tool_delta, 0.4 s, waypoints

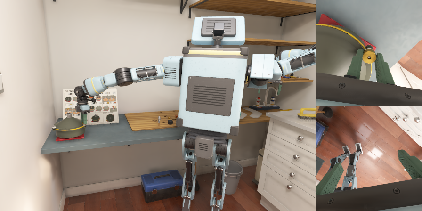R 787 242 1369, 0 100 0, 93 0 -38, 110. L -483 449 1244, 0 100 -1, 65 -1 -76, 25. Base. Camera 1359, 1 25 97, 100 -3 0

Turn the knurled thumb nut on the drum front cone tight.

R500500500 L502499500500500535515 B500500500
